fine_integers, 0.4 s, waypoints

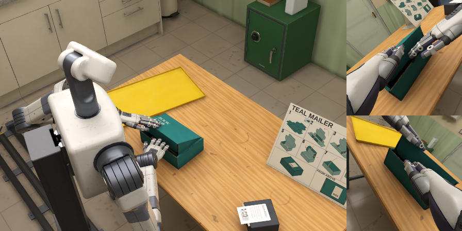R 283 196 65, -1 26 -96, 66 72 19, 30, tips 56 104 74, 27 143 97, 5 154 102, -18 142 101, -40 123 85. L 284 326 102, 14 -28 -95, -93 28 -22, 31, tips 55 -104 74, 27 -146 94, 4 -154 101, -18 -145 97, -39 -123 85. Base. Camera -82 -1027 1500, 27 68 -68, 90 -42 -6
28265,19556,6530,-10707,-28218,-3744,2976,5559,10355,7417,2714,14303,9671,470,15358,10178,-1800,14164,10142,-3976,12285,8476,28422,32637,10209,17977,-24718,4843,3102,5520,-10379,7386,2724,-14571,9425,449,-15392,10088,-1778,-14518,9685,-3945,-12295,8486,0,0,0

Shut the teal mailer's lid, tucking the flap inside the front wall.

25646,16834,7000,-10795,-28137,-3744,2963,5561,10357,7409,2694,14352,9692,390,15341,10198,-1916,14285,9918,-3968,12256,8478,27640,32376,7623,17940,-24701,4731,2833,5523,-10381,7378,2729,-14102,10018,364,-15304,10239,-1776,-14451,9717,-4048,-12304,8476,-5,20,-2
